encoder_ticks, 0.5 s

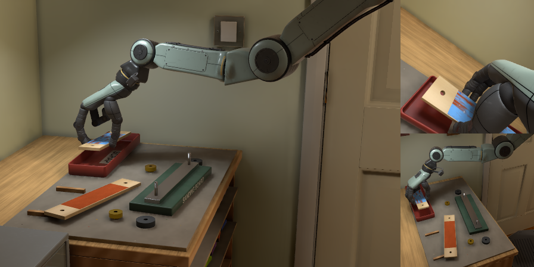R joints -2 41 52 15 -59 -19, 825 89 926, -2 6 -100, 95 31 0, 50, tips 19 21 149, 31 90 150, 8 91 150, -13 52 67. Torso joints 738. Camera -190 1415 1407, 46 -85 -27, -88 -48 2
2028,2517,2639,2213,1378,1835,50,19,21,149,31,90,150,8,91,150,-13,52,67,738

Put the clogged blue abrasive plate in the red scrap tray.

2030,2527,2572,2229,1433,1816,36,20,29,148,31,86,149,8,87,149,-13,52,68,738
